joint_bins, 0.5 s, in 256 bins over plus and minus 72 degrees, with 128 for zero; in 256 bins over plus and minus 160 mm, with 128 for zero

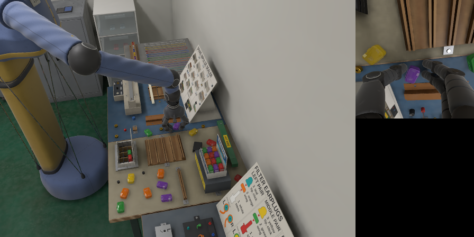R joints 78 40 -113 74 -53 4 -54, 836 -345 26, 1 13 -99, -100 0 -1, 36, tips 0 -30 177, 15 28 179, -15 29 178. Torso joints 919. Base. Camera 889 -1562 1188, -2 74 -67, 100 0 -3

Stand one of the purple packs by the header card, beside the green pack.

128 128 128 128 128 128 128 39 128 134 128 128 123 128 128 124 128 128 128 128 128
